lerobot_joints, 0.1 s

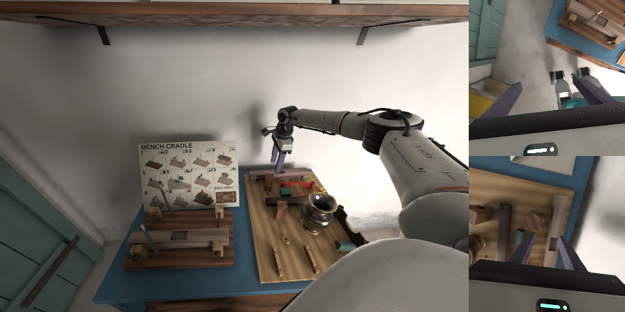R joints 93 61 -106 61 -84 74 -63, 532 -537 132, 8 -3 -100, 88 -47 9, 60. L joints 120 61 -86 129 -59 103 -107, 299 230 348, 0 0 -100, 0 -100 0, 128. Torso joints 357. Base. Head -33 35. Camera 144 -48 603, 69 -45 -58, -54 -84 0
{"right_j1.pos": 93.1, "right_j2.pos": 61.0, "right_j3.pos": -106.2, "right_j4.pos": 61.0, "right_j5.pos": -84.0, "right_j6.pos": 74.4, "right_j7.pos": -62.6, "right_grip.pos": 47, "left_j1.pos": 120.0, "left_j2.pos": 60.6, "left_j3.pos": -86.1, "left_j4.pos": 128.9, "left_j5.pos": -59.0, "left_j6.pos": 103.2, "left_j7.pos": -107.3, "left_grip.pos": 100, "t1.pos": 356.8, "forward.pos": 0.0, "left.pos": 0.0, "turn_left.pos": 0.0, "pan.pos": -33.0, "tilt.pos": 35.2}

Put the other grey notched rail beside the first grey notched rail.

{"right_j1.pos": 89.9, "right_j2.pos": 58.1, "right_j3.pos": -104.8, "right_j4.pos": 48.2, "right_j5.pos": -81.9, "right_j6.pos": 73.4, "right_j7.pos": -73.0, "right_grip.pos": 47, "left_j1.pos": 120.0, "left_j2.pos": 60.6, "left_j3.pos": -86.1, "left_j4.pos": 128.9, "left_j5.pos": -59.0, "left_j6.pos": 103.3, "left_j7.pos": -107.4, "left_grip.pos": 100, "t1.pos": 356.8, "forward.pos": 0.0, "left.pos": 0.0, "turn_left.pos": 0.0, "pan.pos": -33.0, "tilt.pos": 35.2}
